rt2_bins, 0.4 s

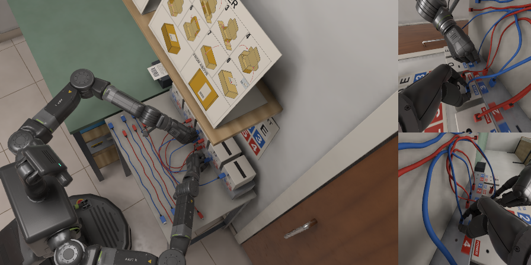R 672 -91 46, 83 -1 -56, 1 100 1, 5, tips 15 34 124, 16 62 126, 7 45 63, -10 43 56, -22 42 51. L 674 20 126, 82 1 -57, -1 100 -1, 6, tips 15 -32 124, 16 -61 126, 7 -45 63, -10 -43 56, -22 -42 51. Base. Camera 269 -489 1544, 27 32 -91, 86 -50 8

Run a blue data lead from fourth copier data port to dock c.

0 114 128 130 127 128 127 225 128 120 129 128 135 129 128 128 128 128 128 128 128 128 128 113 128 129 128 127 129 226 128 133 129 127 121 128 128 128 128 128 128 128 128 128 128 128 128 128
